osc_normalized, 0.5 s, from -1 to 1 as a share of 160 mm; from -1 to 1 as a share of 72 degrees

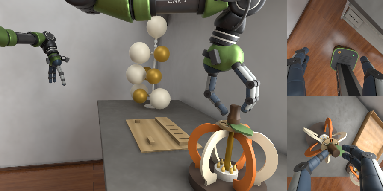R 479 -642 999, 4 -36 -93, 10 -92 37, 33, tips 0 -26 146, 12 25 146, -12 25 146. L 345 281 946, 11 -1 -99, 14 -99 2, 126, tips 0 75 145, 12 -74 147, -12 -74 147. Camera 44 -842 1098, 62 76 -19, 78 -63 5

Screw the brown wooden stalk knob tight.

[-0.011, -0.011, 0.001, 0.004, 0.003, 0.798, 0.47, 0.000, 0.000, 0.000, 0.000, 0.000, 0.000, 0.000, 0.000, 0.000, 0.000, 0.000, 0.000, 0.000, 0.000, 0.000, -1.00, 0.000, 0.000, 0.000, 0.000, 0.000, 0.000, 0.000, 0.000, 0.000]
